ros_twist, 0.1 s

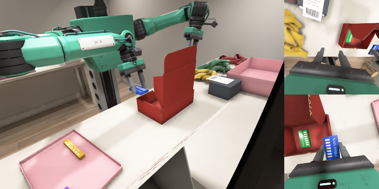R 476 -108 912, 34 -1 -94, 1 -100 2, 48. L 499 248 995, 0 -25 -97, 0 -97 25, 50. Base. Camera 940 -463 1184, -69 55 -46, 66 75 -9

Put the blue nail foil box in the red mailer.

right_twist: {linear: {x: 0.088, y: 0.229, z: -0.034}, angular: {x: 0.00, y: 0.00, z: 0.00}}
right_gripper: {position: 0.039}
left_twist: {linear: {x: 0.000, y: 0.000, z: 0.000}, angular: {x: 0.00, y: 0.00, z: 0.00}}
left_gripper: {position: 0.050}
cmd_vel: {linear: {x: 0.000, y: 0.000}, angular: {z: 0.00}}
